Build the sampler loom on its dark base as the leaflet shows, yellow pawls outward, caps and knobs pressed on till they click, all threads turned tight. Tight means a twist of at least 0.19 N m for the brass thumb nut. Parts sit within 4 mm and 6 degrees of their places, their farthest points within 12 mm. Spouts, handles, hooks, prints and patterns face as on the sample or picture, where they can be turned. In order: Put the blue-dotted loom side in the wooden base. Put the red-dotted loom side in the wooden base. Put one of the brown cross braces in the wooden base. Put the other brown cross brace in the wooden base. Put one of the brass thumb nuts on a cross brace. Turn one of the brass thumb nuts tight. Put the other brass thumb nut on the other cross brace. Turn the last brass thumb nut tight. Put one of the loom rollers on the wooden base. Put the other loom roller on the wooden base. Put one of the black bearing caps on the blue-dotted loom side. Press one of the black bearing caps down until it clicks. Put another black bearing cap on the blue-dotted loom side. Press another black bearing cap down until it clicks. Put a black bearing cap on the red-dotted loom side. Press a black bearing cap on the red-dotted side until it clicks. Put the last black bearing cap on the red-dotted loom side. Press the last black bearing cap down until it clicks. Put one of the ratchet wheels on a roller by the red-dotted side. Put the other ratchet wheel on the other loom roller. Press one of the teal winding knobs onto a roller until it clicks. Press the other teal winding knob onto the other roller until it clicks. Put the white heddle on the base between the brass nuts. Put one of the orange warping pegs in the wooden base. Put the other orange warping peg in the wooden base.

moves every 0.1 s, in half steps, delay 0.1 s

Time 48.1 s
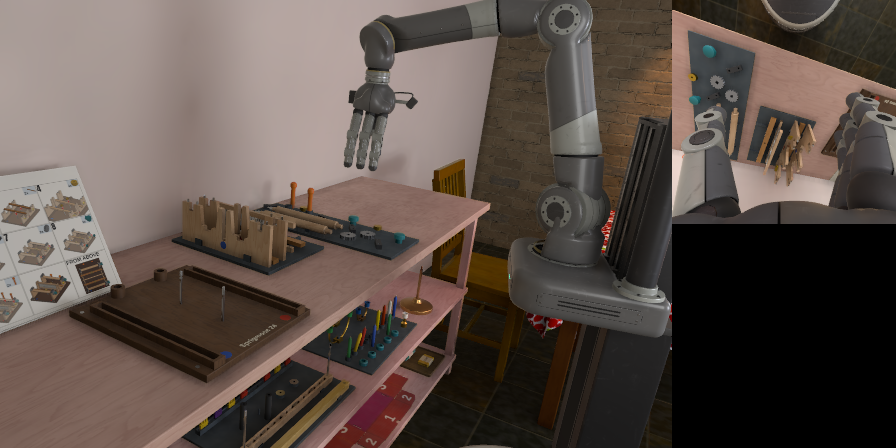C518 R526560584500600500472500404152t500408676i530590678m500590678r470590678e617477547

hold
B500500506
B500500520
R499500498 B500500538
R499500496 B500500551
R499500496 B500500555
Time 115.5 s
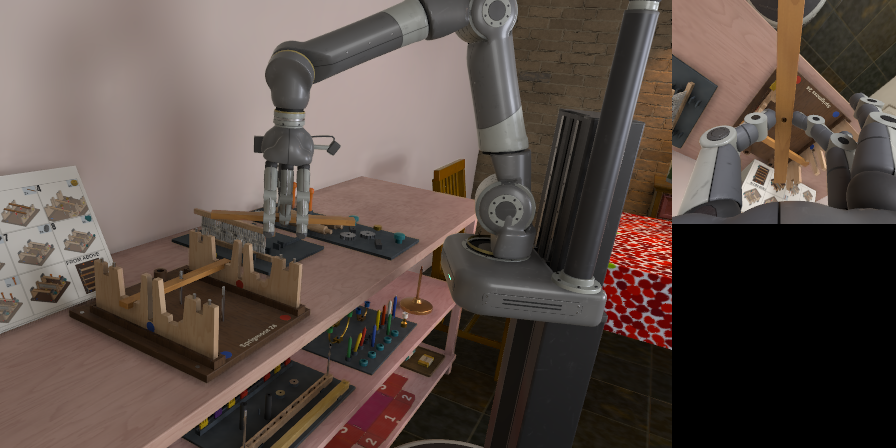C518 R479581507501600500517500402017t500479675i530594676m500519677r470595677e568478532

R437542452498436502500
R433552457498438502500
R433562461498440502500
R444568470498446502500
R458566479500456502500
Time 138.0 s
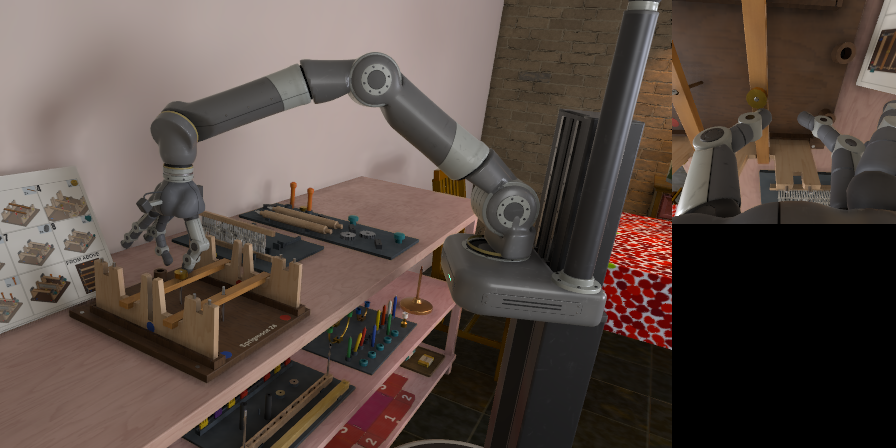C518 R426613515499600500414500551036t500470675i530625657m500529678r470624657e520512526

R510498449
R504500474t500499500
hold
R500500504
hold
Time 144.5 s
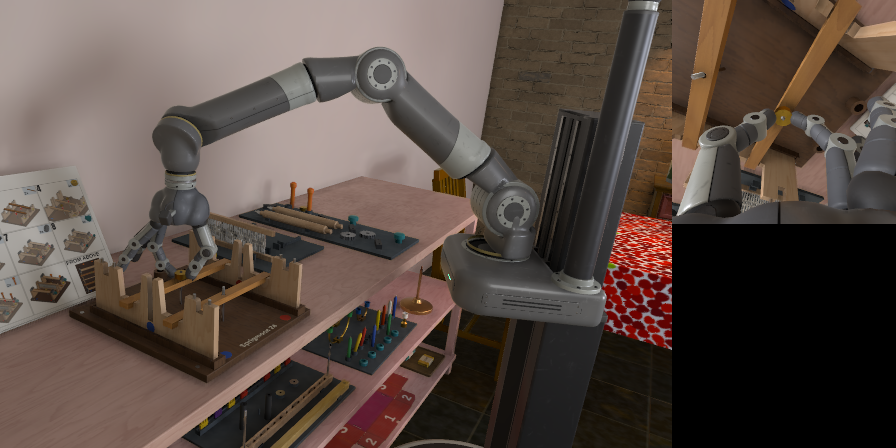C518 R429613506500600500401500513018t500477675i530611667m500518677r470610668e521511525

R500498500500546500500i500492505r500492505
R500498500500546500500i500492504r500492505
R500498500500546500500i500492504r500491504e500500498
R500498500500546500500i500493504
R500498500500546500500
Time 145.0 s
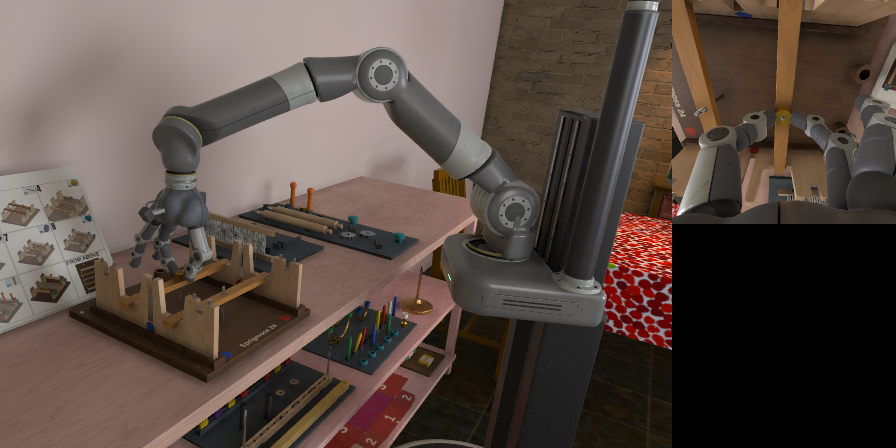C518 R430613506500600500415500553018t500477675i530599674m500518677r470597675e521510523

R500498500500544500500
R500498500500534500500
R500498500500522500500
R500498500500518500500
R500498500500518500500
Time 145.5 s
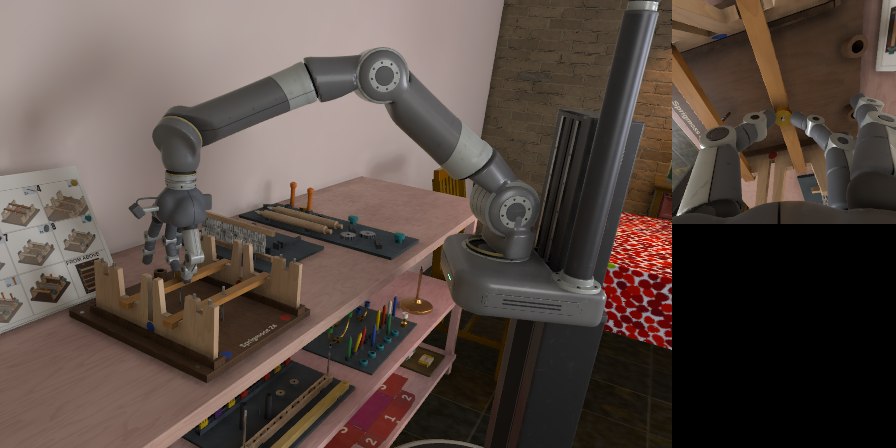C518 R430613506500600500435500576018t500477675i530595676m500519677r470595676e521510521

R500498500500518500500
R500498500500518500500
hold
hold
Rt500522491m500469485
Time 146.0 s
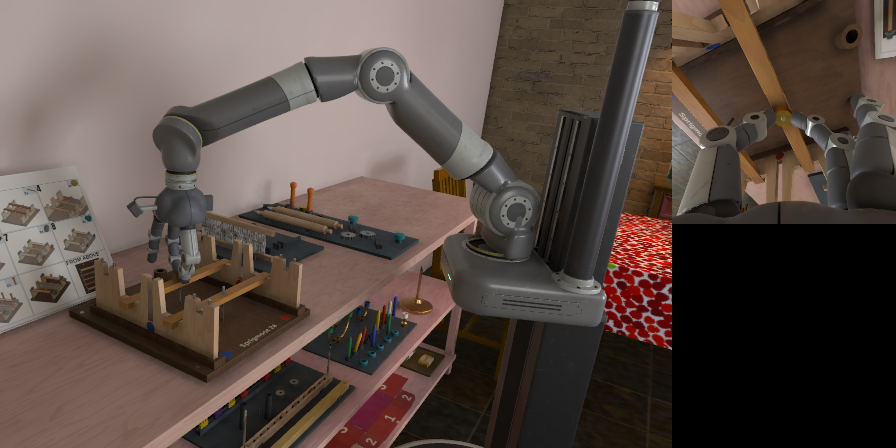C518 R430613506500600500443500582018t500477675i530595676m500519677r470595676e522510520

Rt500508497m500489496
Rt500499500m500501500
Rt500498500m500502500
Rt500497500m500502500
Rt500496500m500503500
Rt500492500i500514492m500509500r500513493
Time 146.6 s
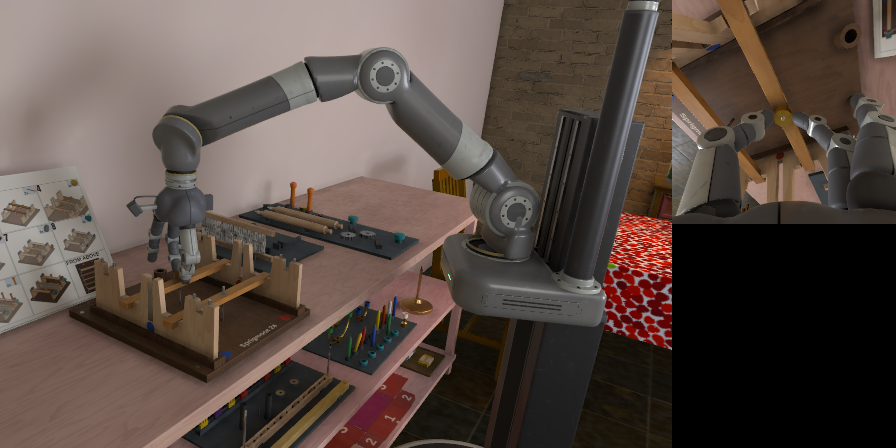C518 R429613506500600500444500583025t500474676i530595676m500522678r470595676e522510520

Ri500517491m500508500r500520489
Rt500496500i500517490
Ri500516489r500516489
Ri500511491r500511492
Ri500509493r500509493
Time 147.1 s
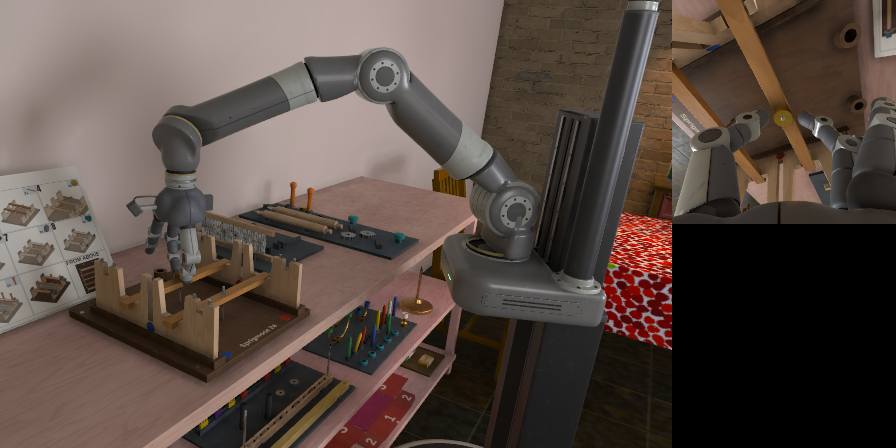C518 R429613506500600500445500583040t500467676i530618663m500530678r470618663e521510520

Ri500505496
hold
Rr500501499
R500496502t500496500m500504500
R500480502
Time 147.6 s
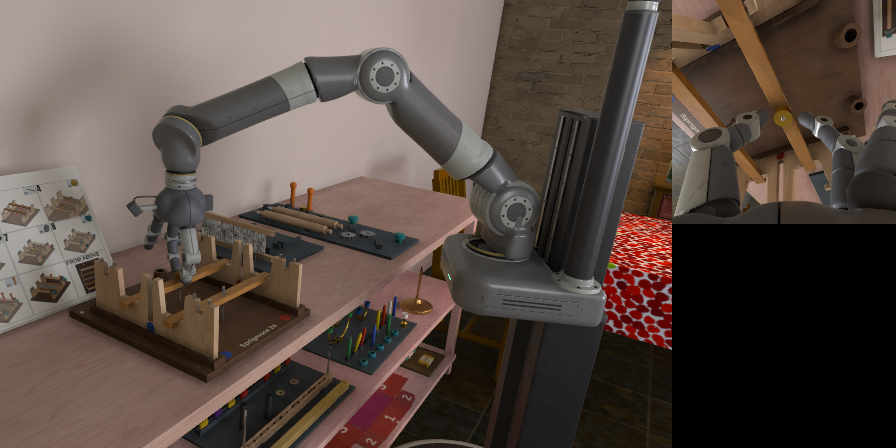C518 R430613506500600500445500583040t500467676i530624657m500530678r470624657e521510520

R500460506500502500500t500497500
R508440526500506500500
R515432549500512500500
R521438575502514502500
R524452589502516502500
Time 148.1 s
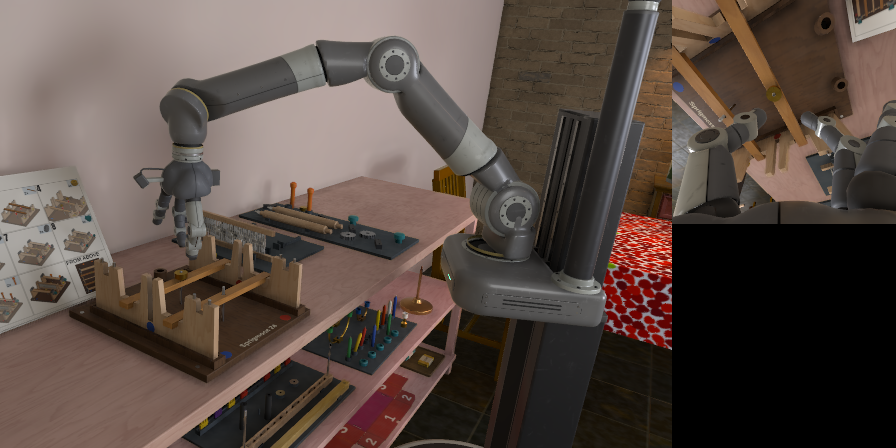C518 R432599514499600501450499587047t500464676i530625657m500534678r470624657e526504522

R526460592502518502500
R527466598502518502500
R529470598502518502500
R529474600502520502500
R529476600502520502500
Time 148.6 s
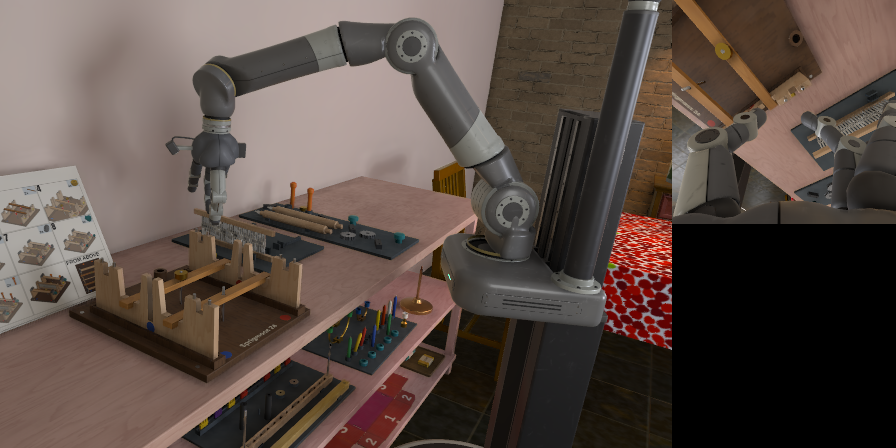C518 R439589541496600503466496594047t500464676i530625657m500534678r470624657e536495530

R527478600502520502500
R527482598502518502500
R529484600502518504500
R529486602502520504500
R529486602502520504500
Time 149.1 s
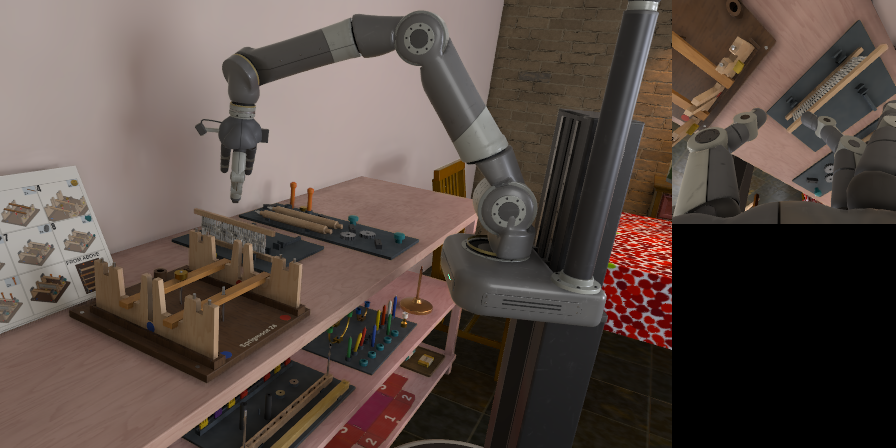C518 R447584569494600505485494599047t500464676i530625657m500534678r470624657e543490537

R527488600502520504500
R529490602502520504500
R529492602502520504500
R529494602502518504500
R529496600502518504500
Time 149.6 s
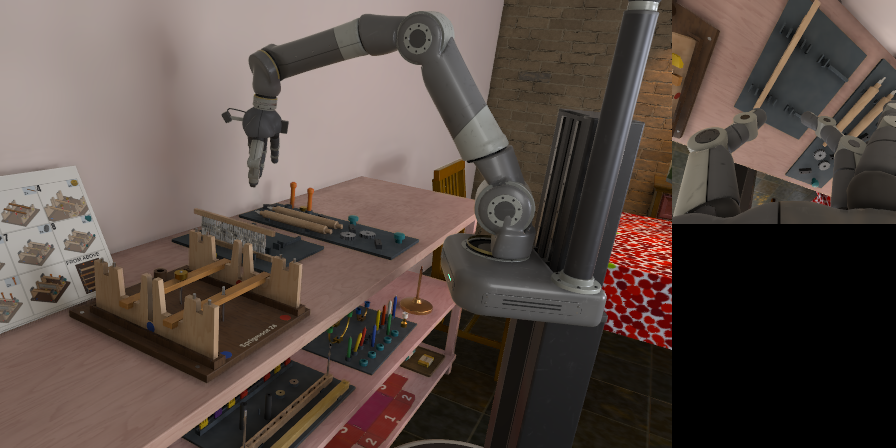C518 R455581598491599508504493600047t500464676i530625657m500534678r470624657e546490545

R529498602502520504500
R529500602502520504500
R529502602500520504500
R529504602500520506500
R529506602502518506500e499518548
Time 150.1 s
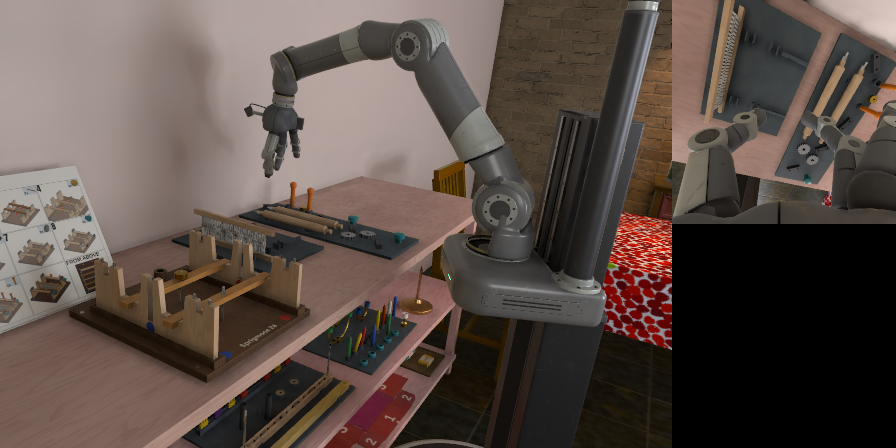C518 R463581627490599510523493597047t500464676i530625657m500534678r470624657e545493555

R529510600502518506500
R529512600500520506500
R529516600500520506500
R529520600502520506500
R529524600502518506500
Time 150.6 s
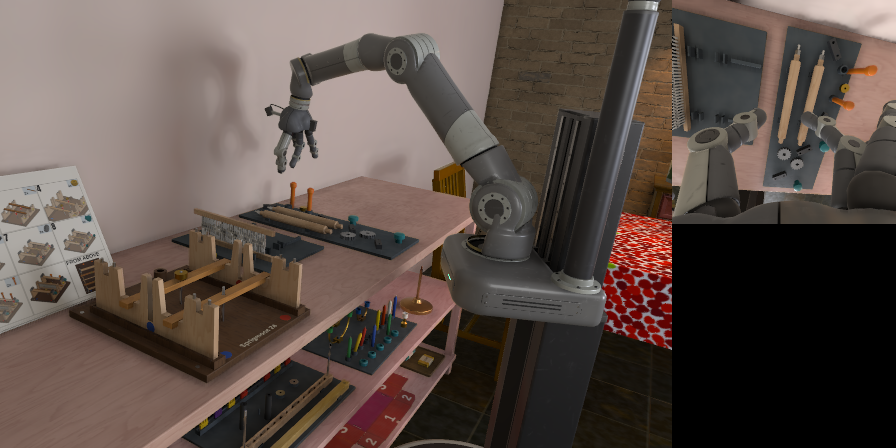C518 R472585655487598513541494591047t500464676i530625657m500534678r470624657e543500569

R527528598500518506500
R527534596500520506500
R526542592502520506500
R526550588502518506500
R524558583500518506500
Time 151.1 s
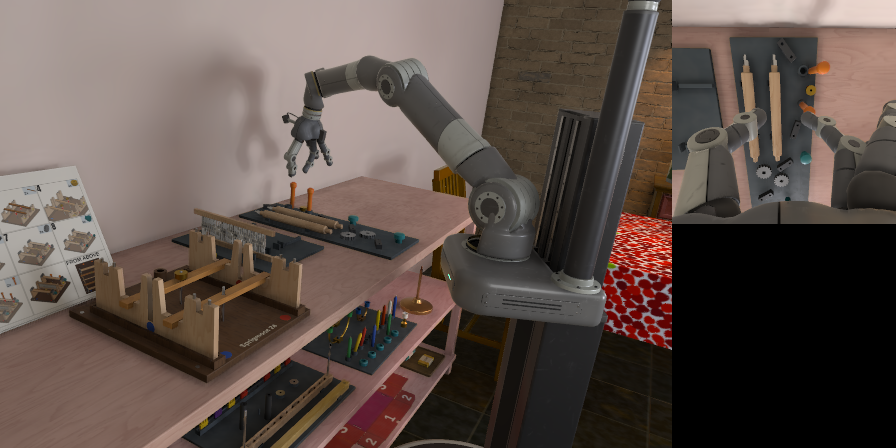C518 R479594682485598515558496582047t500464676i530625657m500534678r470624657e542515586

R521572575500518506500
R516582561502516506500
R511584541502514506500
R506578524500512506500
R503560510500508504500
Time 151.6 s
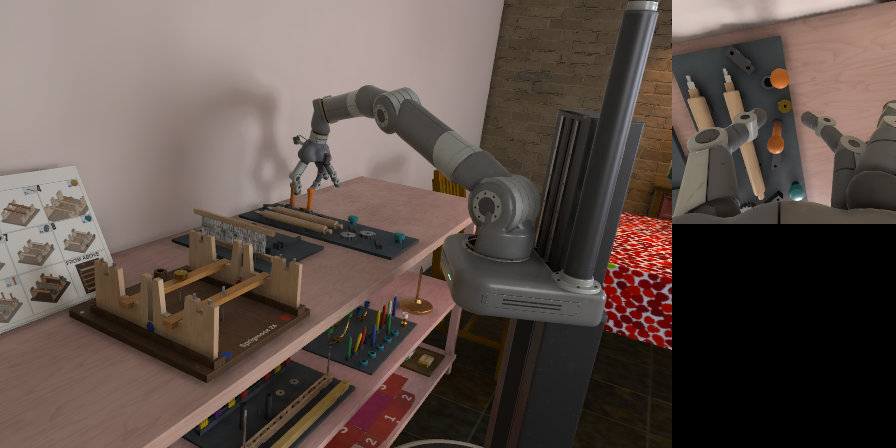C518 R484615699483597517570500572047t500464676i530625657m500534678r470624657e542533600

R500538502
R498516498
hold
hold
hold
hold
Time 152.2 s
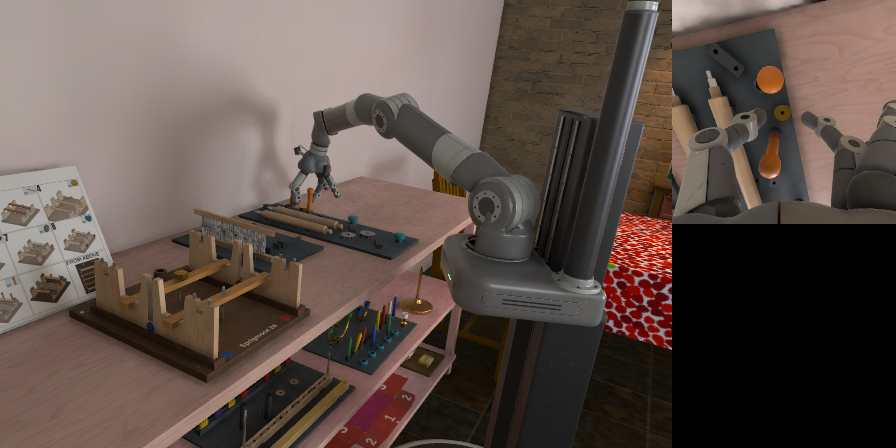C518 R484623700482597518571500570047t500464676i530625657m500534678r470624657e542537601

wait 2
R500514500t500508500m500492500
R498528500t500512500m500488500
R498532500t500512500m500488500
R498524500m500493500
R500512498t500504499i500498501m500494498r500499501
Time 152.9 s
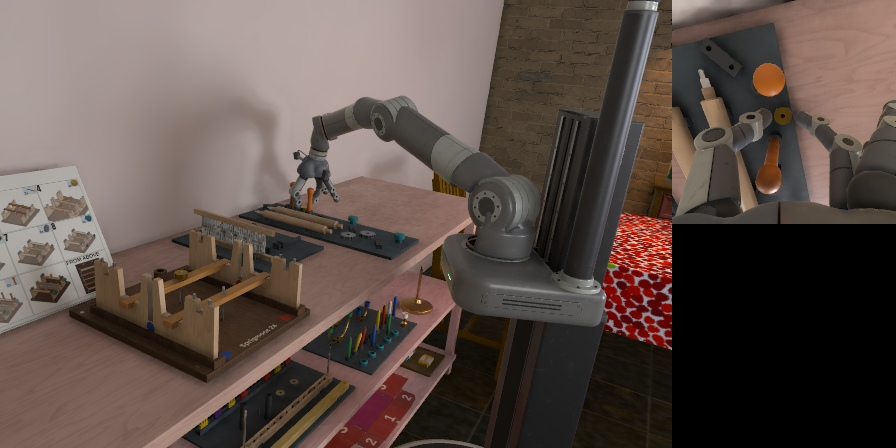C518 R484628700482597518571500570028t500473676i530625657m500524678r470624657e541539602

Rt500508498i500495504m500488496r500494505
R500504500t500512496i500493506m500481493r500493506
R500504500502500500500t500512495i500492506r500492506
Rt500513495i500492506m500482493r500492506
Ri500492506r500492506
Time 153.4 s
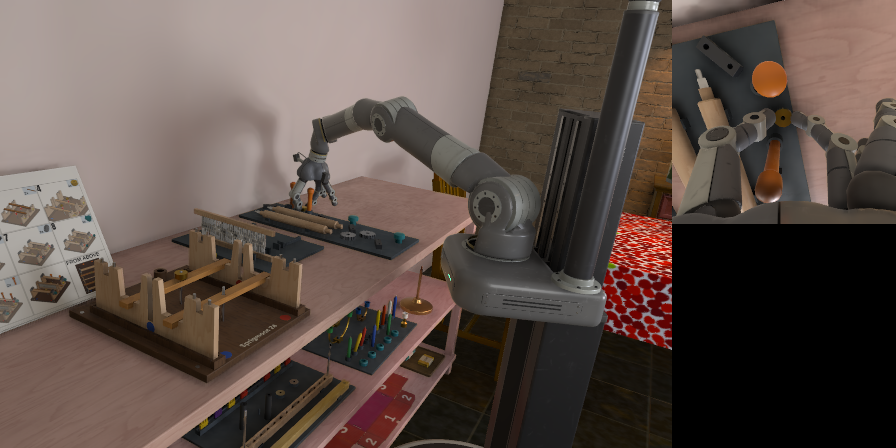C518 R484629699481597518571500570019t500476675i530618663m500519677r470618663e541539602

Ri500492505r500492505
Ri500492505r500492505
Ri500492505r500492505
Ri500492505r500492505
Ri500492504r500492505
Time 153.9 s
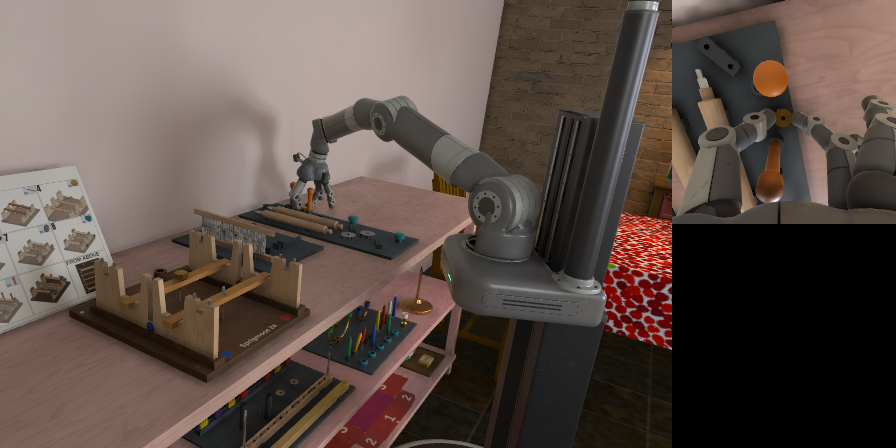C518 R483629699481597518571500570019t500477675i530606671m500519677r470606671e541538602

hold
R502500502i500495502r500497501
R502482500500498498500
R498458496502490496500
R484430477506474494500t500512496i500498501m500485494r500497501
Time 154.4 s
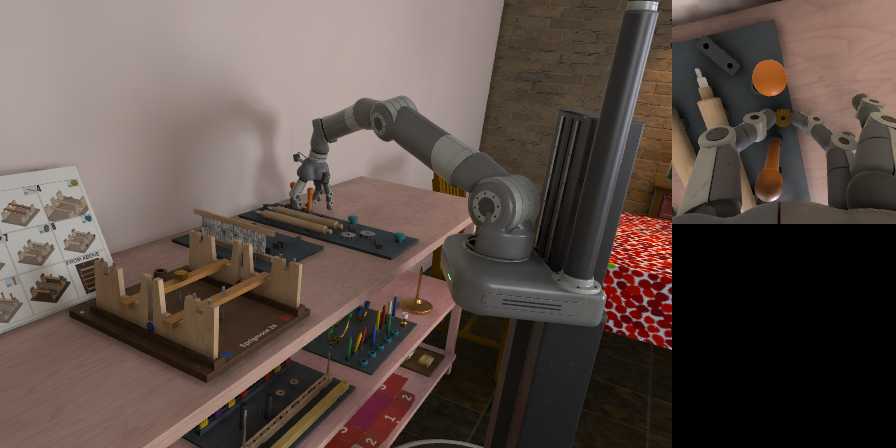C518 R484628699482597518571500571019t500477675i530596675m500519677r470597675e541538602

R473418456509458489500t500507498i500498501m500491497
R462422439511448485500t500506498m500493498r500497501
R459436425509446485500t500508498m500490497
R458450419509442483500t500509497m500488496
R460456415509438481500t500510497m500485495
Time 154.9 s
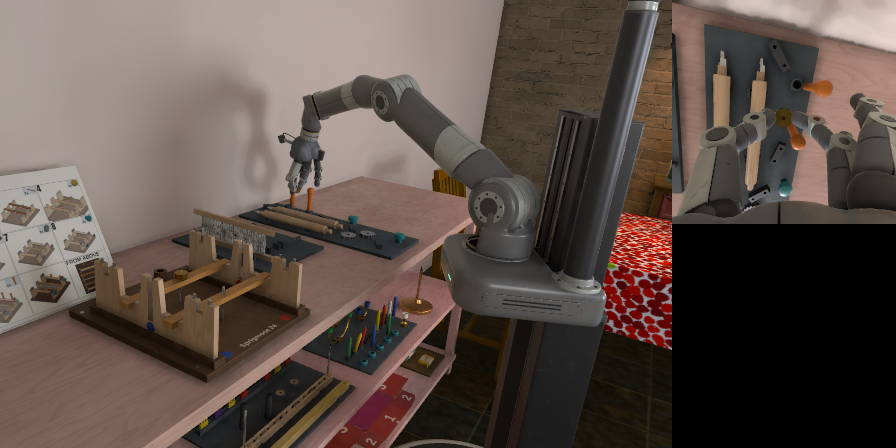C518 R476608686484597519537488592020t500477675i530595676m500520677r470594676e539523591

R460462413509438481500t500511496m500483494r500501500
R462466410507438483500t500513496m500482493
R466468408507438483500
R468470408507438481500
R467474406507438481500m500482493e507466461
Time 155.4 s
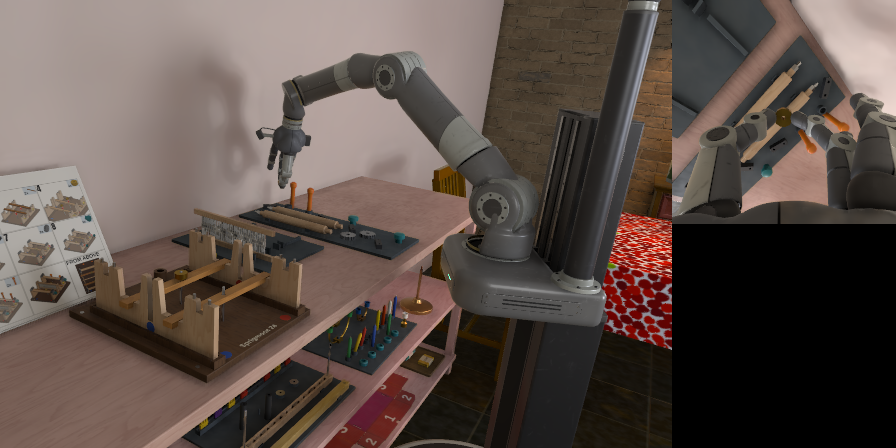C518 R465598662488597520475478594019t500477675i530594676m500519677r470595676e539509576

R469478404507438481500e509468463
R475478405505438482500e505472460
R475480403505438482500
R475482401505438482500
R477484399503436482500
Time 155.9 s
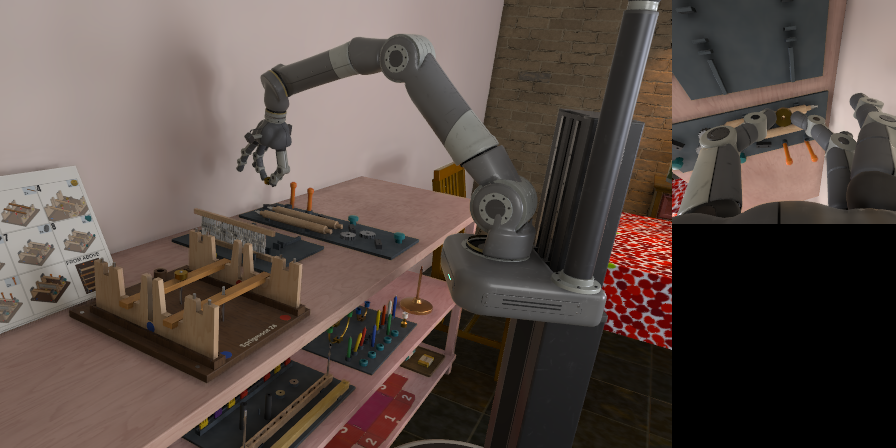C518 R457591635492598521422481560019t500477676i530594676m500519677r470595676e540500565

R479484401503436482500
R481486401503438482500
R483488399503438482500
R485488399503438482500
R487490401501438482500
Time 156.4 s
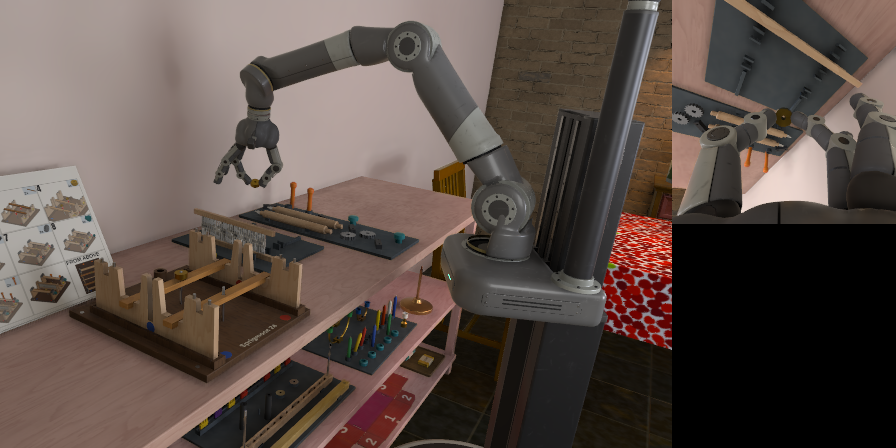C518 R451587607496598521400496502019t500477676i530594676m500519677r470595676e542495554

R487492401501438482500
R489494399501438482500
R491496396501436482500
R495496398499438482500
R495496400499438480500
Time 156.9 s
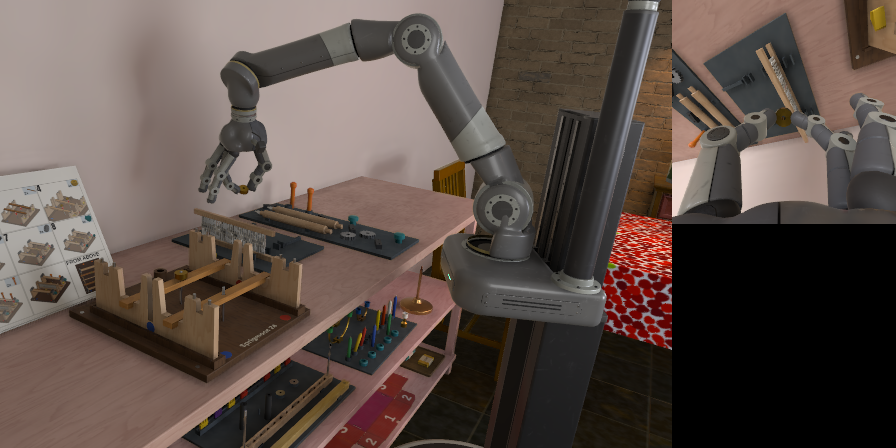C518 R448585578500598522419513443019t500477676i530594676m500519677r470595676e542492546

R497500398499438480500
R497502398499438482500
R501502398497438482500
R501504398497436480500
R503506398497436480500
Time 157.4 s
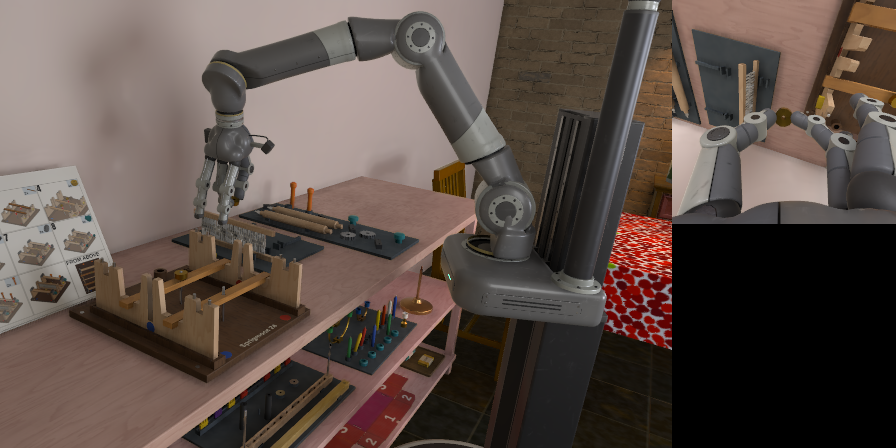C518 R448585550504598522469522407019t500477676i530594676m500519677r470595676e540492539

R503508400497438482500
R507512401495438482500
R509514399495438480500
R509518399495438480500e475520480
R511524401493440482500
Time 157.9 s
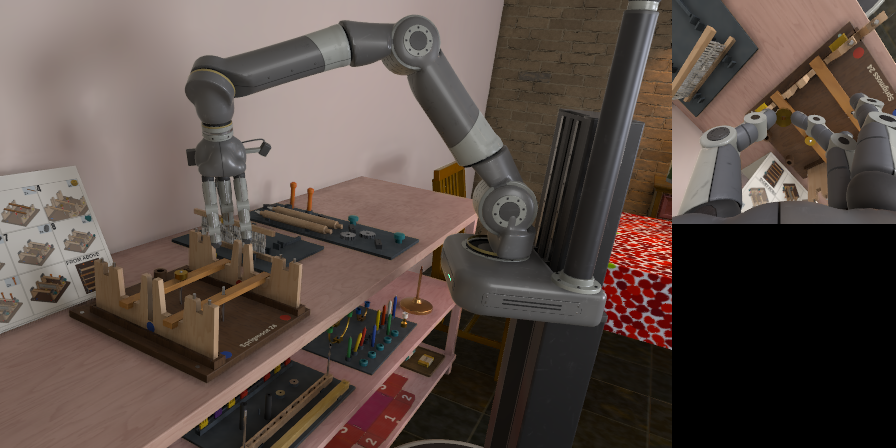C518 R449588521509597522533518407019t500477676i530594676m500519677r470595676e535495531

R513530403493444484500
R513538405495446484500
R512552419495452486500
R512558441493460488500
R508548469495474492500
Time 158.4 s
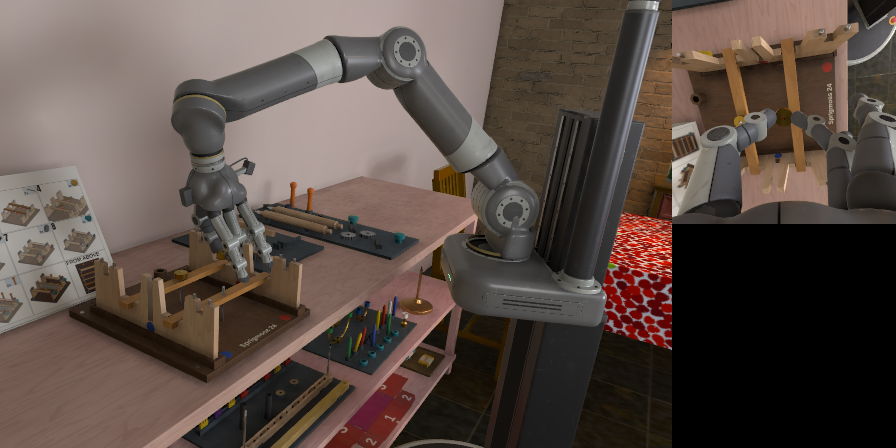C518 R453598495512597523578505438019t500477676i530594676m500519677r470595676e528502524

R503534488498486496500
R502518498t500511496m500485495r500499500
Rt500507498m500492498
Rt500505498m500494498
Rm500493498
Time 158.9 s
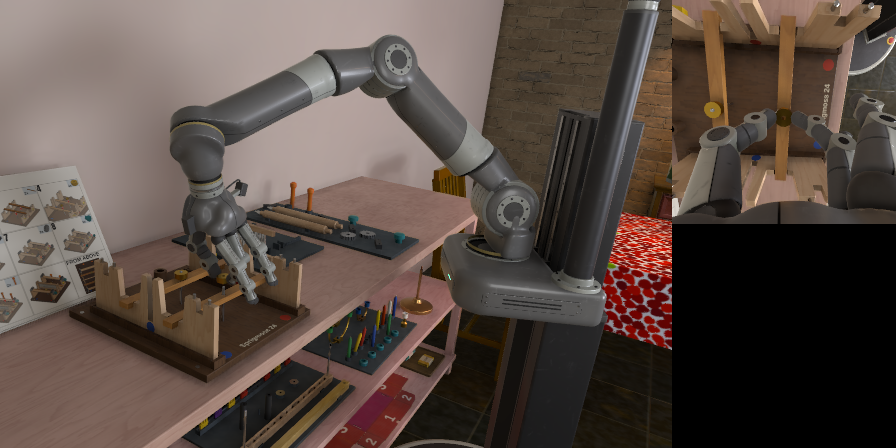C518 R454606491513596523586501449019t500477676i530594676m500520678r470594677e525506523

R498500500
hold
hold
hold
R500500498510500495500
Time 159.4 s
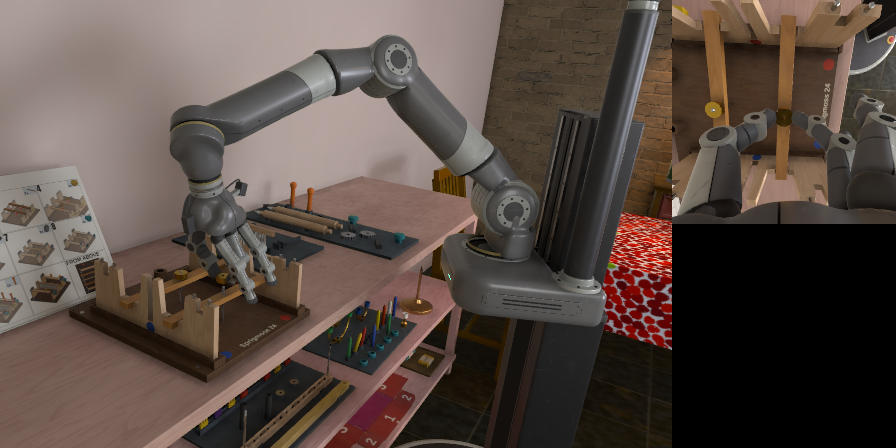C518 R454606490513597523586501449020t500477675i530594676m500521678r470594676e524506523

R500500496521500490500
R497502492527500488500t500506498m500491497r500501500
R500502494529500486500t500507497m500489496
R500500496527500488500t500509497m500487495
R500500496522500492500t500510496m500485494
